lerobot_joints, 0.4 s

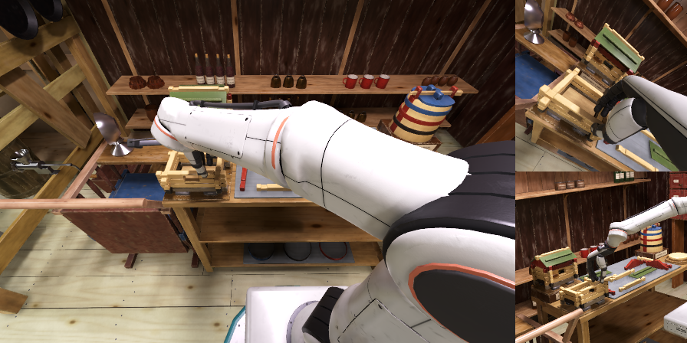R joints -46 -4 115 -51 54 50, 486 319 144, 1 0 -100, 100 3 1, 26, tips 21 43 177, 34 90 178, 9 90 178, -14 57 92, -30 55 82. Torso joints 369. Base. Camera 20 157 634, 67 -1 -74, -1 -100 0
{"j1.pos": -45.5, "j2.pos": -3.9, "j3.pos": 115.0, "j4.pos": -50.7, "j5.pos": 53.7, "j6.pos": 50.3, "grip.pos": 19, "thumb_x.pos": 21.4, "thumb_y.pos": 42.8, "thumb_z.pos": 176.9, "index_x.pos": 33.7, "index_y.pos": 89.5, "index_z.pos": 177.8, "middle_x.pos": 9.1, "middle_y.pos": 90.0, "middle_z.pos": 178.1, "ring_x.pos": -14.1, "ring_y.pos": 56.5, "ring_z.pos": 91.7, "little_x.pos": -30.5, "little_y.pos": 55.2, "little_z.pos": 82.5, "t1.pos": 368.8, "forward.pos": 0.0, "left.pos": 0.0, "turn_left.pos": 0.0}

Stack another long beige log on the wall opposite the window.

{"j1.pos": -34.8, "j2.pos": -7.9, "j3.pos": 116.7, "j4.pos": -43.2, "j5.pos": 49.6, "j6.pos": 37.5, "grip.pos": 19, "thumb_x.pos": 21.4, "thumb_y.pos": 42.4, "thumb_z.pos": 176.8, "index_x.pos": 33.7, "index_y.pos": 89.9, "index_z.pos": 177.8, "middle_x.pos": 9.1, "middle_y.pos": 90.2, "middle_z.pos": 178.1, "ring_x.pos": -14.5, "ring_y.pos": 56.9, "ring_z.pos": 93.5, "little_x.pos": -30.1, "little_y.pos": 55.8, "little_z.pos": 84.2, "t1.pos": 368.7, "forward.pos": -0.1, "left.pos": 0.2, "turn_left.pos": 0.0}
